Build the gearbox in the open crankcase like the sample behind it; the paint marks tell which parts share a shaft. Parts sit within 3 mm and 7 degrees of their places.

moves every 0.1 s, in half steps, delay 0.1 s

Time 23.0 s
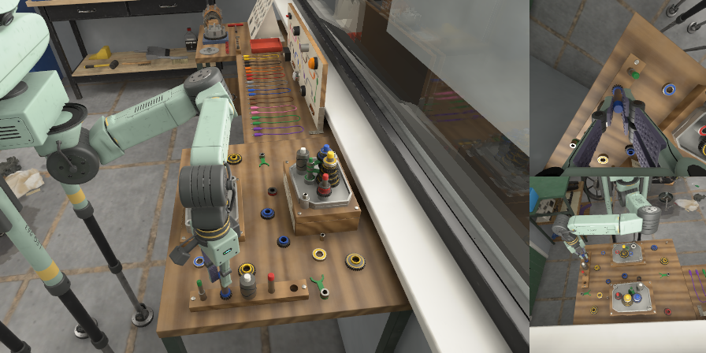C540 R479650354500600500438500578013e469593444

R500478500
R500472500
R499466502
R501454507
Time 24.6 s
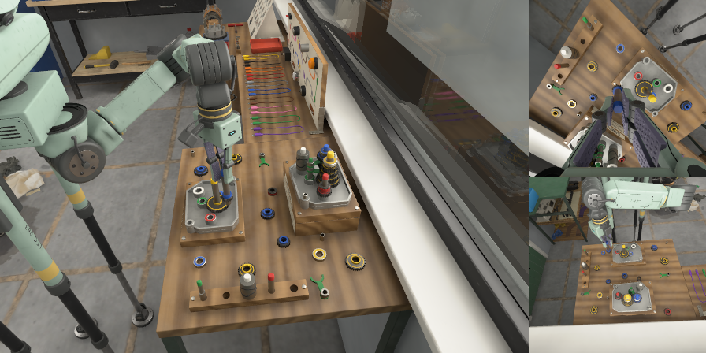C540 R478615402500600499427501568013e442585482

R461472590502494501500e420492555
R464480585502494501500e409482552
R467492573502494501500e424496543
R475518552500494500500e450518536
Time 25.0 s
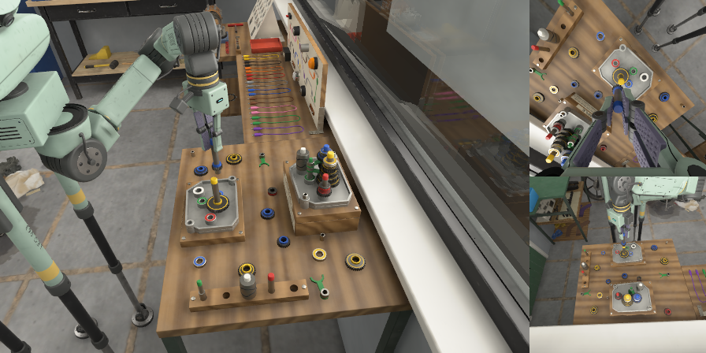C540 R471610422501600500424500565013e425584494

R484546532499494502500e456512528
R495570515501494503500e463502518
R498580504502494501500e481512513
R500578500e491524514
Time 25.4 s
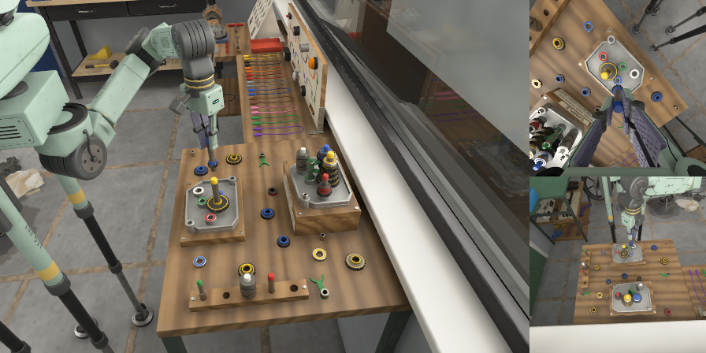C540 R468622428500600500421499561013e418587499

R501566498498496499500e497526512
R500544500e500524509
R498528499e500514504
R500514500
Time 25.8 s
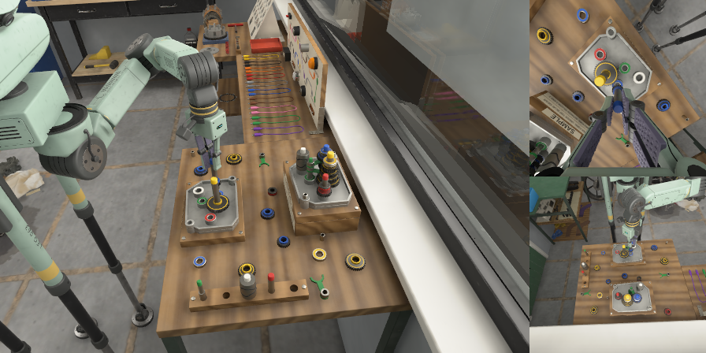C540 R468635428500600500419500559013e417591501

hold
hold
hold
R498500499
R501504498
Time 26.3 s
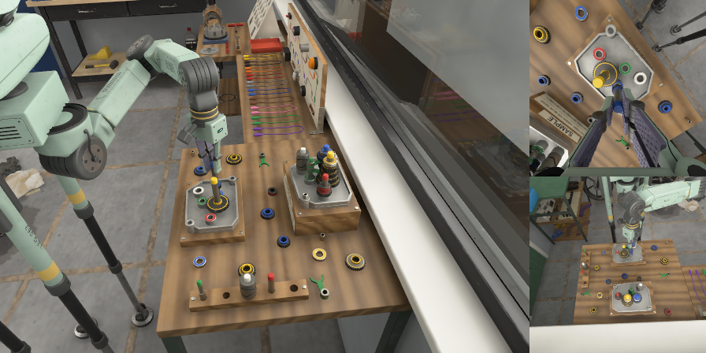C540 R468636428500600500419500559013e417592501

R501508498
R500510500
R500510500
R500508500
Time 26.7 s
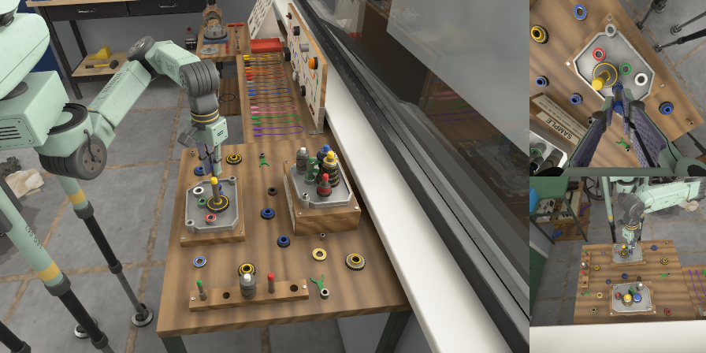C540 R468638428500600500419500559013e418593501

R500508500
R500508500
R498510499
R500510500
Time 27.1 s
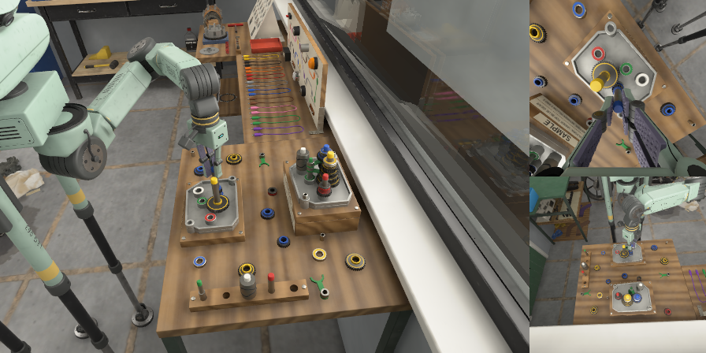C540 R468640428500600500419500559013e418594501

R500510500
R500508500
R498506499
hold
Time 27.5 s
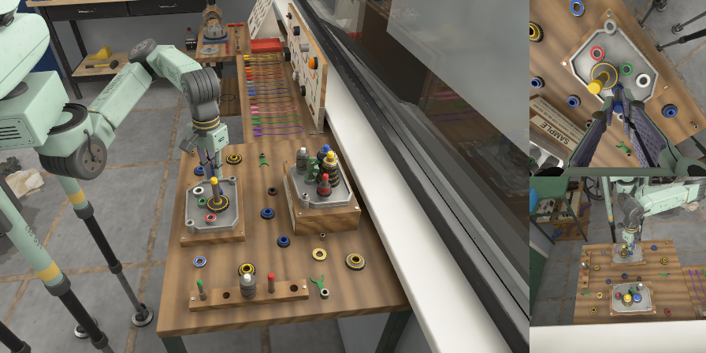C540 R468642428500600500419500559013e418595502

hold
hold
R500500500499500502510
R500500500499500502508
hold
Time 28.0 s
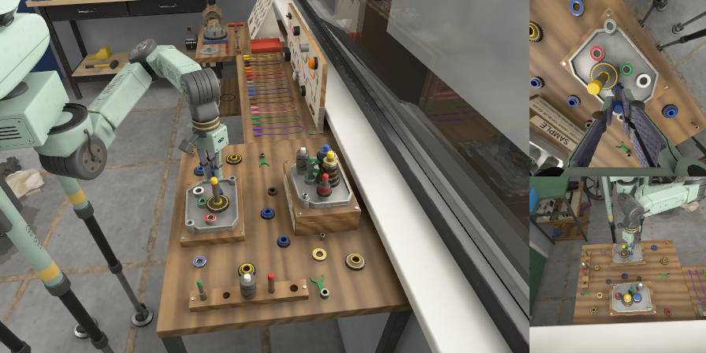C540 R468642428500600500419500559016e418595502

hold
hold
hold
R500478500
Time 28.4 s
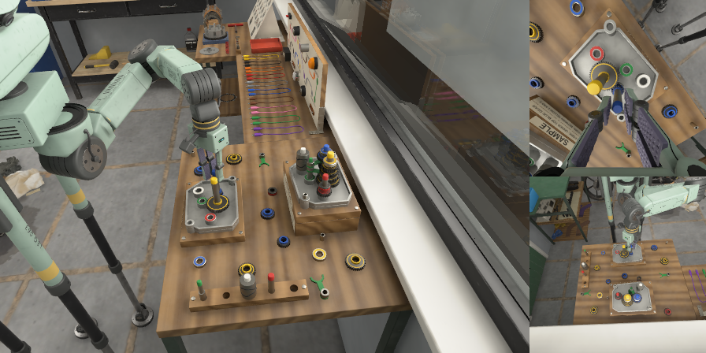C540 R468642428500600500419500559021e418595502

R500454500
R501438498
R507436495
R524450483502498501500
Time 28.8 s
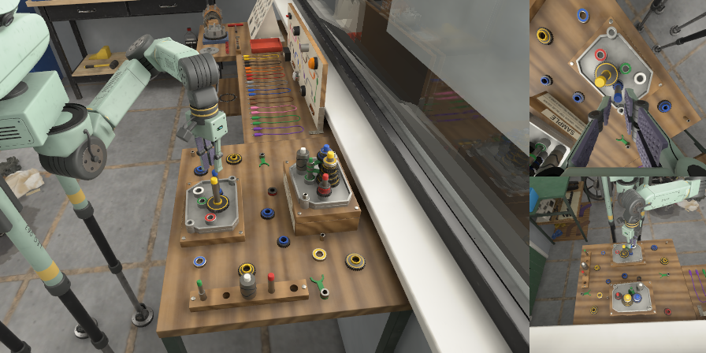C540 R469630427500600500419500559021e418589499

R544474468502496501504
R561500456500494500500
R572518448500494500511
R576530443501492498500
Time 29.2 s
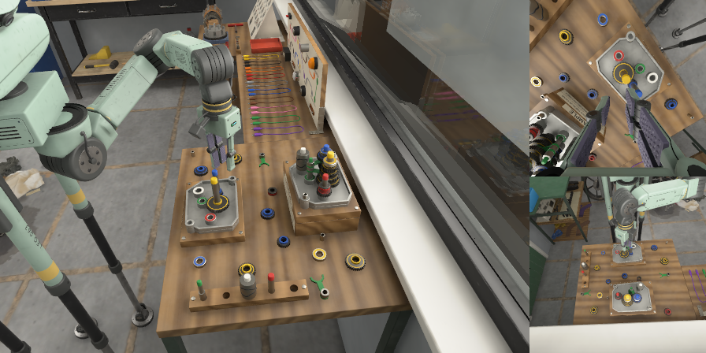C540 R481629418499600500417499556028e431585491

R578536440499492497510
R577538441499492497500
R578542444499492497507
R575552445499492497500
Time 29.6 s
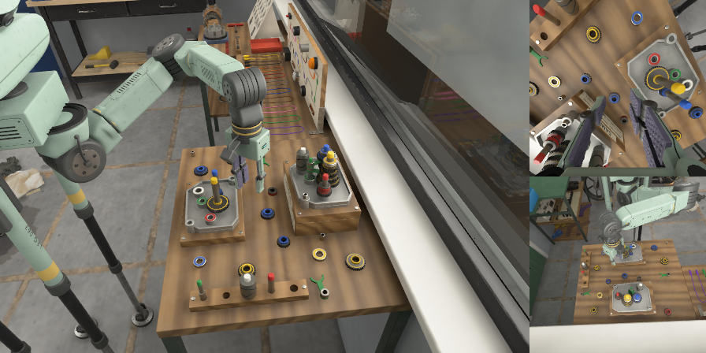C540 R497636405499600500414499551041e446586479

R569560449499492497500
R556566456499494497500
R548574465500494500500
R531572477500494500500
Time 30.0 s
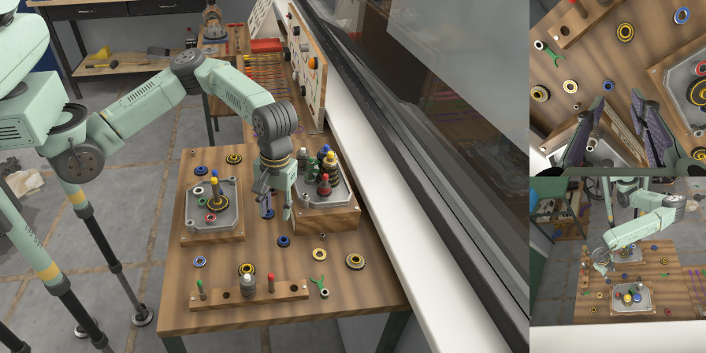C540 R510650396499600500411499546042e458593468

R517566488499494497500
R506548496
R501532498
R500516500
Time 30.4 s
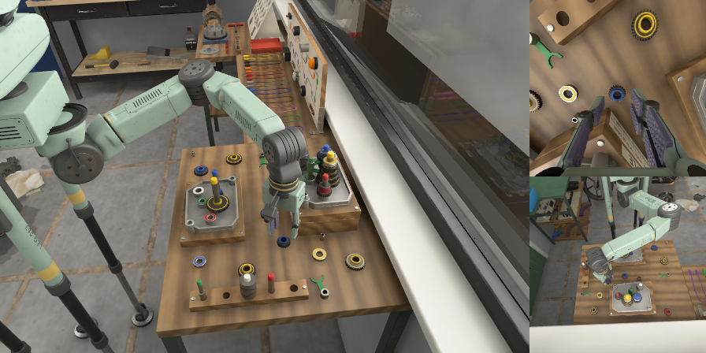C540 R512661394500600500410500544042e460598467

hold
hold
hold
R500514500
R500528500
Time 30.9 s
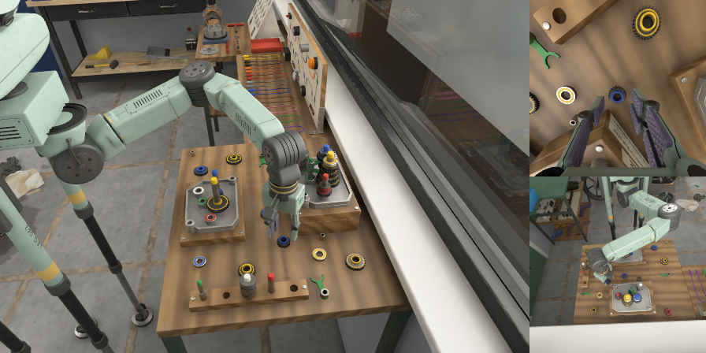C540 R512662394500600500410500544042e460599468

R500532500
R500524500
R500516500
R500508500500500500480
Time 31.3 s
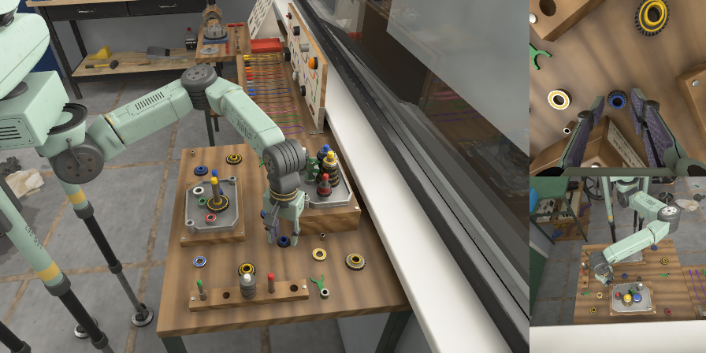C540 R512668394500600500410500544042e461601468

R500504500
hold
R498502499
hold
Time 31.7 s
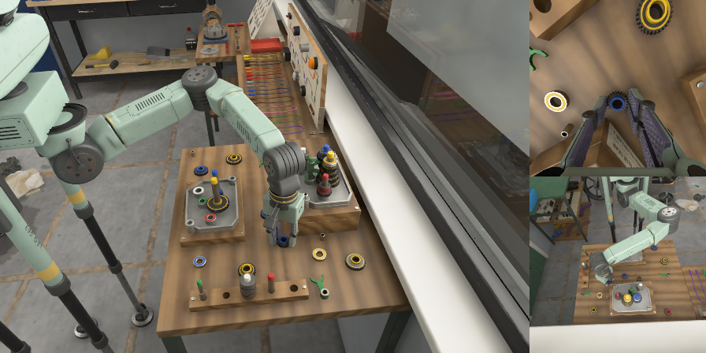C540 R512669394500600500410500544029e461602468

hold
hold
R500502500500500500490
hold
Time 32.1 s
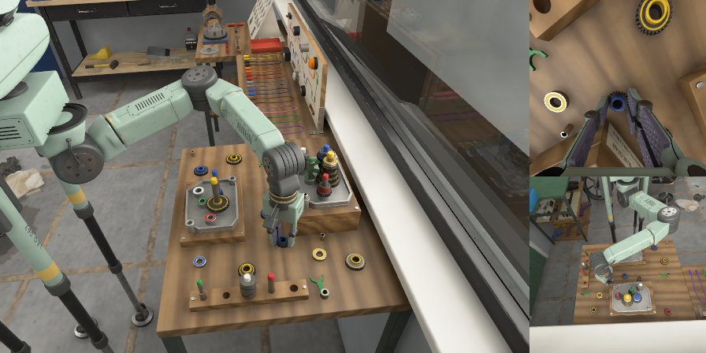C540 R512669394500600500410500544029e461602468

hold
R499480502
R494456504
R483436512500496500500
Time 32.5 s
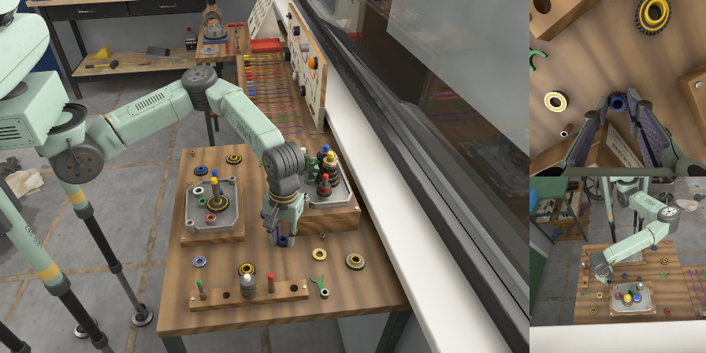C540 R512666394500600500410500544028e460599468

R471424524500492500500
R458422533500490500500
R448426539501490503500
R441432545501490503500
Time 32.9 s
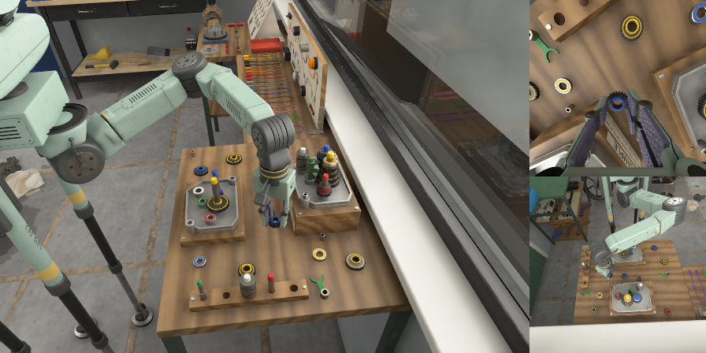C540 R505650400501600500408501539028e452590475

R436438547499490502500e444478547
R433442548499488502500e447500550
R434448550501488503500e446500547
R430450553501488503500
